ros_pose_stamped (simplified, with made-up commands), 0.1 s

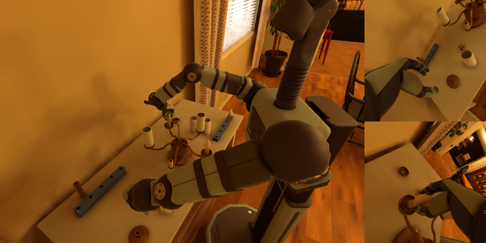R 500 -402 964, 0 1 -100, -63 -78 -1, 28, tips 11 19 104, 20 59 105, 4 59 105, -8 36 46. L 524 240 1090, -1 1 -100, -71 71 2, 42, tips 13 -12 104, 20 -66 106, 5 -67 106, -8 -34 55. Base. Camera 380 552 1642, 3 -80 -60, -100 -2 -2
right_pose: {position: {x: 0.4995, y: -0.4020, z: 0.9635}, orientation: {x: -0.943, y: 0.333, z: 0.003, w: 0.006}}
right_gripper: {position: 0.0276}
right_thumb: {thumb_x: 0.0113, thumb_y: 0.0188, thumb_z: 0.1044}
right_index: {index_x: 0.0205, index_y: 0.0588, index_z: 0.1052}
right_middle: {middle_x: 0.0044, middle_y: 0.0592, middle_z: 0.1051}
right_ring: {ring_x: -0.0085, ring_y: 0.0365, ring_z: 0.0464}
left_pose: {position: {x: 0.5242, y: 0.2403, z: 1.0897}, orientation: {x: 0.383, y: -0.924, z: -0.006, w: 0.005}}
left_gripper: {position: 0.0419}
left_thumb: {thumb_x: 0.0129, thumb_y: -0.0120, thumb_z: 0.1045}
left_index: {index_x: 0.0199, index_y: -0.0662, index_z: 0.1055}
left_middle: {middle_x: 0.0051, middle_y: -0.0668, middle_z: 0.1057}
left_ring: {ring_x: -0.0081, ring_y: -0.0337, ring_z: 0.0554}
base: {forward: 0.0000, left: 0.0000, turn_left: 0.000}

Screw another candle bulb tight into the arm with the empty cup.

right_pose: {position: {x: 0.4989, y: -0.4014, z: 0.9739}, orientation: {x: -0.943, y: 0.334, z: 0.003, w: 0.006}}
right_gripper: {position: 0.0275}
right_thumb: {thumb_x: 0.0119, thumb_y: 0.0194, thumb_z: 0.1042}
right_index: {index_x: 0.0204, index_y: 0.0585, index_z: 0.1052}
right_middle: {middle_x: 0.0046, middle_y: 0.0600, middle_z: 0.1051}
right_ring: {ring_x: -0.0084, ring_y: 0.0365, ring_z: 0.0463}
left_pose: {position: {x: 0.5240, y: 0.2403, z: 1.0899}, orientation: {x: 0.383, y: -0.924, z: -0.007, w: 0.004}}
left_gripper: {position: 0.0420}
left_thumb: {thumb_x: 0.0127, thumb_y: -0.0122, thumb_z: 0.1045}
left_index: {index_x: 0.0199, index_y: -0.0664, index_z: 0.1055}
left_middle: {middle_x: 0.0052, middle_y: -0.0668, middle_z: 0.1057}
left_ring: {ring_x: -0.0081, ring_y: -0.0337, ring_z: 0.0555}
